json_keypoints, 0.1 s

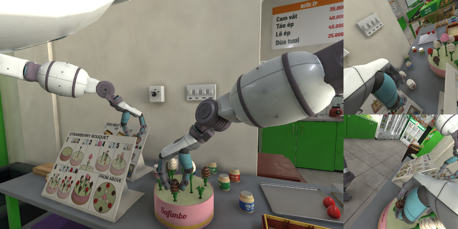R 510 -108 146, 1 2 -100, -1 100 2, 25, tips 21 35 153, 34 79 154, 9 81 153. L 717 188 247, 0 0 -100, -71 70 0, 30, tips 21 -33 153, 34 -84 155, 9 -84 155. Base. Camera 34 -296 417, 92 37 -9, 37 -93 -2
{"right": {"points": [508.4, -110.2, 266.1, 510.3, -130.8, 145.8, 509.8, -85.7, 146.5], "thumb": [21.5, 34.7, 152.6], "index": [33.8, 79.5, 154.4], "middle": [9.0, 81.1, 153.2]}, "left": {"points": [717.2, 188.3, 366.8, 699.4, 205.8, 246.7, 735.4, 170.6, 246.8], "thumb": [20.9, -32.8, 152.9], "index": [33.8, -83.5, 154.8], "middle": [9.0, -83.5, 154.9]}, "base": [0.0, 0.0, 0.000]}

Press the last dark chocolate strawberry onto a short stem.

{"right": {"points": [508.7, -110.9, 267.6, 510.4, -132.7, 147.4, 509.9, -85.9, 148.0], "thumb": [21.5, 33.1, 152.7], "index": [33.8, 81.5, 154.4], "middle": [9.0, 83.7, 153.3]}, "left": {"points": [717.7, 188.1, 366.8, 699.7, 205.7, 246.8, 735.9, 170.3, 246.8], "thumb": [21.0, -33.4, 153.0], "index": [33.5, -83.2, 154.8]}, "base": [0.0, 0.1, 0.000]}
